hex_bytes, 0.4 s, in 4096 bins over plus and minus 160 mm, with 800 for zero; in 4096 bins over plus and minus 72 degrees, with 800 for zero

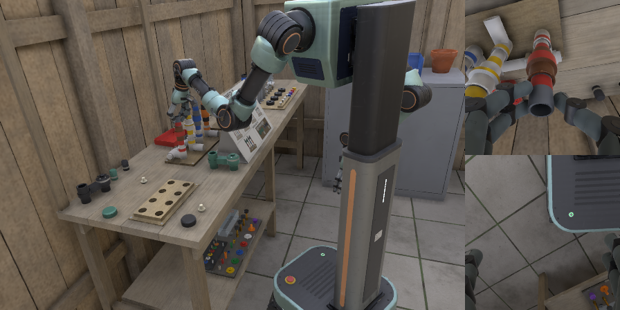R 463 831 1327, 0 100 0, -78 0 -63, 126, tips 0 -75 146, 12 74 147, -12 74 147. L -276 466 1363, -29 93 21, -60 -1 -80, 21, tips 0 20 144, 12 -19 146, -12 -18 147. Base. Camera 1451, -3 43 90, 100 8 0

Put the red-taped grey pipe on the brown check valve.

80080080080080080000080080080080080080080080080077888469F7EB7FE7CB9908008BB812800744805800738805800800800
